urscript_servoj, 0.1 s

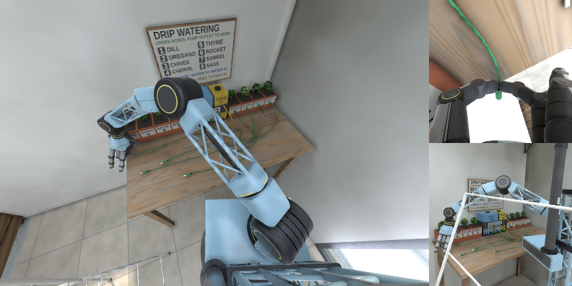R joints -39 59 31 73 -25 47 -95, 509 737 837, -4 19 -98, -97 24 9, 1, tips 0 -17 158, 30 109 169, 0 7 160, -30 104 172. Torso joints 463. Base. Head -2 54. Camera 14 202 1605, 59 -2 -81, -3 -100 0
servoj([-0.6815, 1.0254, 0.5411, 1.2699, -0.4350, 0.8225, -1.6537])
rq_move(254)
set_thumb([0.000, -0.017, 0.158])
set_index([0.030, 0.109, 0.169])
set_middle([0.000, 0.007, 0.160])
set_ring([-0.030, 0.104, 0.172])
set_torso([0.463])
set_base([0.000, 0.000, 0.0000])
set_head([-0.0278, 0.9379])

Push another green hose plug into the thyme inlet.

servoj([-0.7283, 0.9749, 0.4583, 1.3078, -0.3898, 0.7943, -1.3977])
rq_move(255)
set_thumb([0.000, -0.013, 0.156])
set_index([0.030, 0.117, 0.163])
set_middle([0.000, 0.003, 0.158])
set_ring([-0.030, 0.111, 0.168])
set_base([0.000, 0.000, -0.0001])
